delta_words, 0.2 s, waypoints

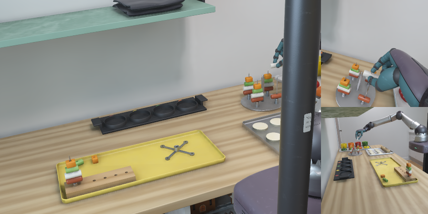R 391 502 1422, -46 86 23, -18 -34 92, 3, tips 16 34 124, 16 59 126, 6 44 68, -10 41 60, -22 40 55. Base. Camera 1498, -4 41 91, 100 9 0

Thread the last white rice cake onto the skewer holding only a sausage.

R right 7 down 24 away 1 tipaway 0 close 3t501503499i500496499m500500500r500500500l500500500 B500500500
